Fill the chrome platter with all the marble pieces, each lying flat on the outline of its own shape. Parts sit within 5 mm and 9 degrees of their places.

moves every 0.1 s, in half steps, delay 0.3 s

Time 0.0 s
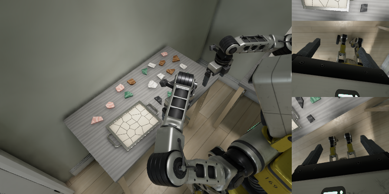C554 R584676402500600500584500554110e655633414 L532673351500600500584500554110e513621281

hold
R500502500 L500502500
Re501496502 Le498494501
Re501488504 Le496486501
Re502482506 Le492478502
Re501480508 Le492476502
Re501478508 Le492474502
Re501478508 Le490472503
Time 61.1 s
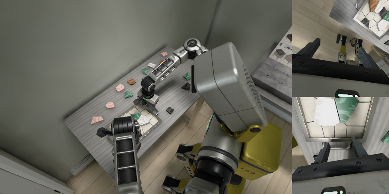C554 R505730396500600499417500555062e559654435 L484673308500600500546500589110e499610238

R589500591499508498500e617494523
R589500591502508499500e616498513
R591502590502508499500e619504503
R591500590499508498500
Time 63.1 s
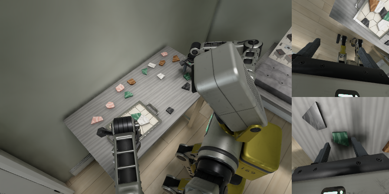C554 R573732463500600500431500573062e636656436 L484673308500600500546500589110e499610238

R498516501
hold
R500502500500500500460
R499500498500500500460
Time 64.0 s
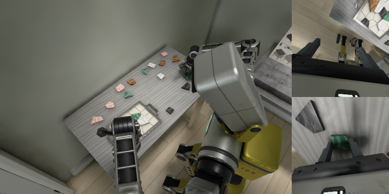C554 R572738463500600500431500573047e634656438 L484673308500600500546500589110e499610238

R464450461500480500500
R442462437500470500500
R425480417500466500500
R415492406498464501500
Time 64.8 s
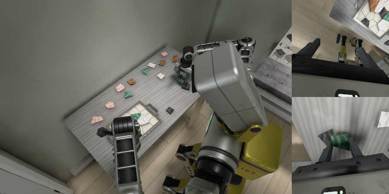C554 R557727446500600500415500553047e626655441 L484673308500600500546500589110e499610238

R411500403498464501500
R411500403500464500500
R411500403500464500500e372494481
R413498402499464503500e376492469
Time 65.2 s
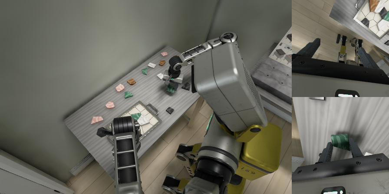C554 R538727425501600500404501528047e603653446 L484673308500600500546500589110e499610238

R411498403499464503500e381496459
R411500403498464501500e384502447
R411500403500462500500e388504435
R411500401501462502500
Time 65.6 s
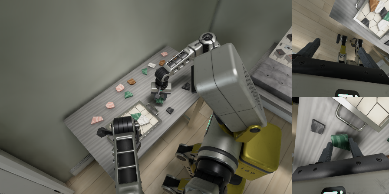C554 R519727405501600500400501502047e576652443 L484673308500600500546500589110e499611238

R411498401501464502500
R413498402498464501500
R414500404498464501500e422512401
R415502406501464502500
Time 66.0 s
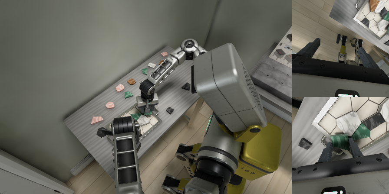C554 R499727384501600500403501475047e552653430 L484674308500600500546500589110e499611238

R418504411501466502500
R432510427501468502500
R449514447499470503500
R469514468499476503500
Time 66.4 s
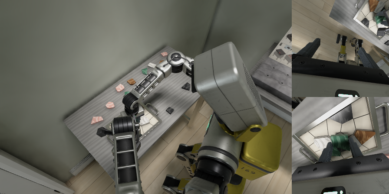C554 R481727364501600500413501450047e534655409 L484673308500600500546500589110e499610238

R486508488
hold
hold
hold
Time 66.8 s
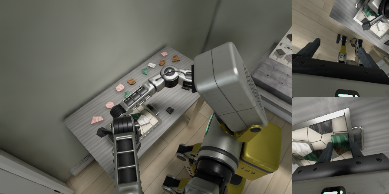C554 R470730351500600500426500433047e527660392 L484673308500600500546500589110e499610238

hold
R500504500
R499508503
R499516503
R501520504
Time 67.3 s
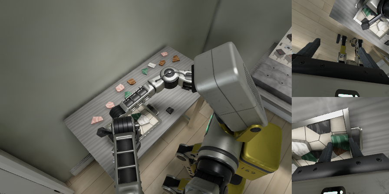C554 R469730351500600500426500432047e527660392 L484673308500600500546500589110e499610238

R501518502
R498510501
hold
R500500500502500499500
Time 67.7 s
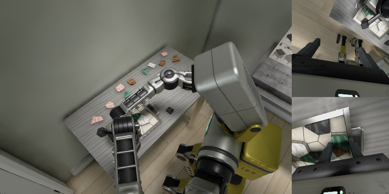C554 R469733351500600500427500432047e527662391 L484673308500600500546500589110e499610238

hold
hold
R500500500500500500510
R500496500500500500507 L501502496500498500468
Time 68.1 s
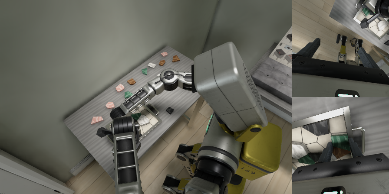C554 R469734351500600500426500432047e527663391 L484673308500600500546500589110e499610238

R500478500 L498510475500486500500
R505462503500504500496e500472513 L497522451500472500500
R532472521500522500500e512470549 L496548430500462500500
R564492542500542500500e527476584 L498576423500456500500
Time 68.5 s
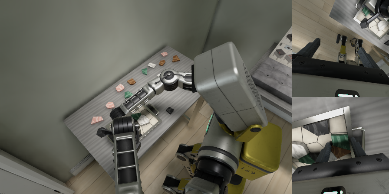C554 R469734352500600500426500432056e527663391 L484673308500600500546500589100e499610237

R589504559500554500500 L497592427500454500500
R602506568500560500500 L499598431498456501500
R607506570499562498500 L497600434498456501500
R605504571499560498500e571484595 L497600434498456501500
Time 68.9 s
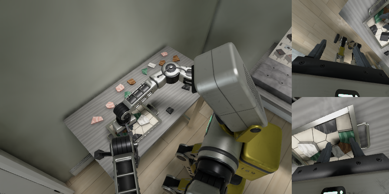C554 R476729356500600500417500444052e530658400 L483683294500600500522500598078e502620225

R596502563499554498500 L497590440500460500500
R588502556499548498500 L498580448500466500500e549664469
R586502556499548498500 L497574446498466501500e562634484
R594502564499554498500 L497572434498462501500e579612491
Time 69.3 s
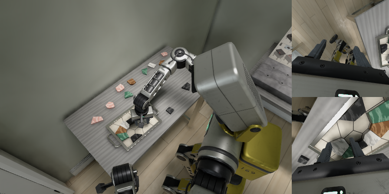C554 R497730370500600500401500484052e543655422 L482704280500600500489500599078e506643212

R601502566500558500500 L497562432498460501500
R599502564502558499500 L496542436498462501500
R586504556501554497500 L491522461498466501500
R565510544499550498500 L481510506498468501500
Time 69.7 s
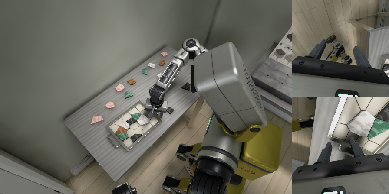C554 R516730382500600500402500521052e560653436 L481721269500600501463499593078e520674207

R543512530499540498500 L472504543498472501500e441484513
R520508515500522500500 L471500554500476500500
L475500552500480500500
L476500548500482500500
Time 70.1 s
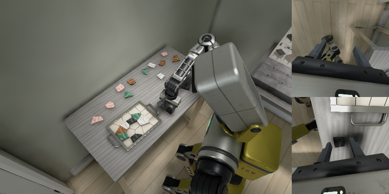C554 R535731393500600500418500558052e581654444 L479727261500600500441500580078e526681207

R500500500 L474500549500482500500
L469502561502480499500
L462502578502476499500
L456502590500472500500e436556588
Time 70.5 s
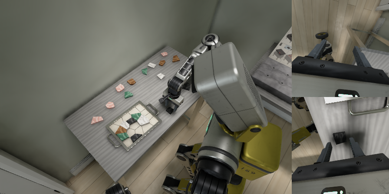C554 R537732395499600500425500566052e585655445 L474727272500600499429500570078e512677212

L451500600500466500500e427524591
L447500608501462502500e425498592
L446502612501462502500e428484595
L444502611501462502500e436480599
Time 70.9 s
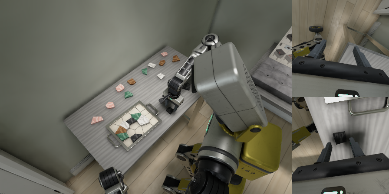C554 R537732395500600500424500565052e585655445 L466728288501600500417501556078e501690227

L442502612501462502500e446480604
L443502609501462502500
L447500603503462501500
L455502593503464501500
